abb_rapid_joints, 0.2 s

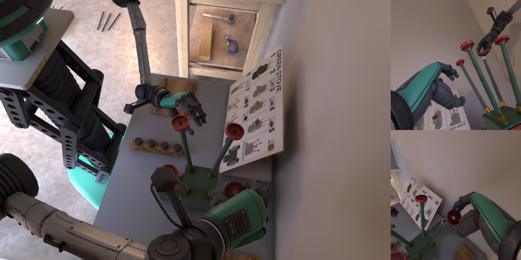R joints 36 34 -2 71 76 -77 -23, 574 -304 413, -1 49 -87, 90 38 21, 36, tips 15 20 124, 24 71 126, 6 72 125, -10 43 56, -22 42 51. L joints 36 18 -95 72 -93 -64 154, 461 -89 271, 75 -58 -31, -38 -1 -92, 54, tips 15 -12 124, 24 -81 125, 6 -81 125, -10 -40 66, -21 -39 60. Torso joints 449. Base. Camera 511 -445 883, -7 49 -87, 99 17 2
T_ROB_R: MoveAbsJ [35.6,34.2,-2.1,71.2,76.3,-77.0,-23.3], vmax, fine, tool0;
T_ROB_R: g_MoveTo 35.8;
T_ROB_R: Set_thumb [15.1,20.4,124.5];
T_ROB_R: Set_index [23.8,70.7,125.6];
T_ROB_R: Set_middle [6.3,71.7,125.4];
T_ROB_R: Set_ring [-10.4,43.0,56.2];
T_ROB_R: Set_little [-21.9,41.9,50.5];
T_ROB_L: MoveAbsJ [36.4,17.9,-95.5,72.1,-93.0,-64.4,154.3], vmax, fine, tool0;
T_ROB_L: g_MoveTo 53.8;
T_ROB_L: Set_thumb [15.0,-12.3,124.3];
T_ROB_L: Set_index [24.1,-80.8,125.2];
T_ROB_L: Set_middle [5.9,-81.2,125.2];
T_ROB_L: Set_ring [-10.2,-40.5,66.0];
T_ROB_L: Set_little [-21.3,-38.7,59.6];
Set_torso [448.5];
Set_base [0.0,0.0,0.0];

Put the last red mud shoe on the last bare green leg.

T_ROB_R: MoveAbsJ [33.8,33.6,-1.1,71.5,77.3,-76.3,-23.5], vmax, fine, tool0;
T_ROB_R: g_MoveTo 21.3;
T_ROB_R: Set_thumb [15.1,44.4,118.5];
T_ROB_R: Set_index [22.9,59.4,122.3];
T_ROB_R: Set_middle [6.0,59.1,121.4];
T_ROB_R: Set_ring [-10.5,43.3,56.1];
T_ROB_R: Set_little [-21.5,41.9,50.4];
T_ROB_L: MoveAbsJ [36.4,17.9,-95.4,72.2,-92.9,-64.4,154.2], vmax, fine, tool0;
T_ROB_L: g_MoveTo 53.6;
T_ROB_L: Set_thumb [15.2,-11.7,124.2];
T_ROB_L: Set_index [24.1,-80.9,125.3];
T_ROB_L: Set_ring [-10.2,-40.6,65.4];
T_ROB_L: Set_little [-20.9,-38.7,59.8];
Set_base [0.0,0.2,0.0];
